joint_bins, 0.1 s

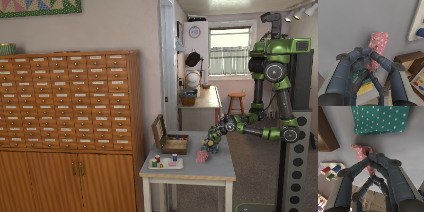R joints -49 -6 105 -48 -61 -117, 446 50 871, 34 6 -94, -94 6 -34, 0, tips 0 -9 145, 12 3 146, -12 4 147. L joints -17 -22 119 -13 -38 -160, 452 126 871, 33 -10 -94, 94 -5 34, 0, tips 0 8 144, 12 -8 145, -12 -6 147. Torso joints 673. Base. Camera 489 1822 1595, 17 -96 -23, -99 -16 -4

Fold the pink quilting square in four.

119 124 123 112 126 146 1 128 128 128 128 128 128 128 128 128 122 120 123 86 142 171 0 128 128 128 128 128 128 128 128 128 128 128 128 128
